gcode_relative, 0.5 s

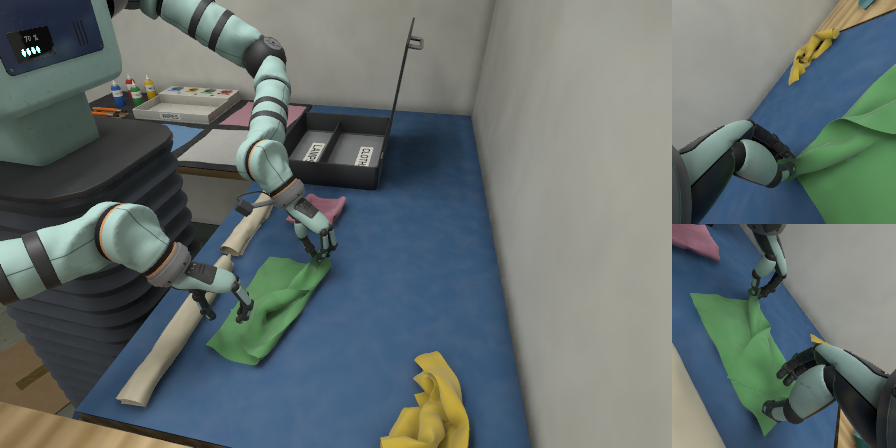R 385 -161 51, 3 1 -100, 95 30 3, 32, tips 13 17 104, 18 61 105, 3 62 105. L 478 21 43, 4 0 -100, -99 14 -4, 0, tips 12 -37 102, 17 -47 105, 3 -48 104. Base. Camera 662 -528 527, -21 79 -58, 97 25 0

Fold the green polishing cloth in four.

T1 G91 G1 X-2.3 Y-2.5 Z-3.2 A0.1 B0.1 C-1.4 S30.0
T1 M100 (thumb) 0.1 1.1 0.0
T1 M100 (index) 0.0 -0.9 0.0
T2 G91 G1 X-0.3 Y0.1 Z0.6 A0.0 B0.0 C0.0 S19.8
T2 M100 (thumb) -0.3 14.6 1.9
T2 M100 (index) -0.1 -12.2 1.1
T2 M100 (middle) -0.8 -9.4 1.0
